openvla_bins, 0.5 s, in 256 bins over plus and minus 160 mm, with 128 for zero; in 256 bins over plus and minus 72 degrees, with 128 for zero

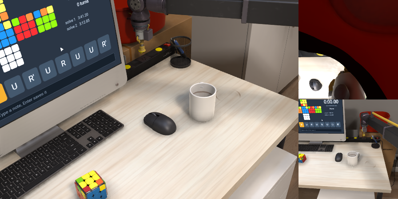R -26 -184 1322, 5 81 59, 51 -52 68, 0. Camera 698, -5 -81 -59

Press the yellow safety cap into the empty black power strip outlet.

131 137 131 128 129 129 0
